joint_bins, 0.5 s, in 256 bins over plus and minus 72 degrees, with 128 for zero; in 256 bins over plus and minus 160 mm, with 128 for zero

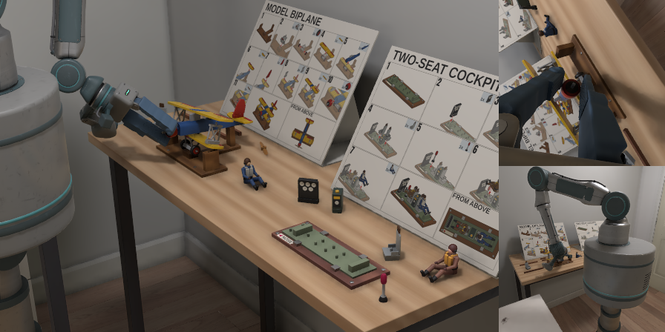R joints -23 67 130 -118 60 139, 449 -29 66, 51 -62 -60, 4 71 -70, 30. Torso joints 337. Base. Camera -704 -1334 726, 68 62 -39, 66 -75 -4

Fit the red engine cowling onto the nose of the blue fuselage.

128 125 125 138 120 118 69 128 128 128 128
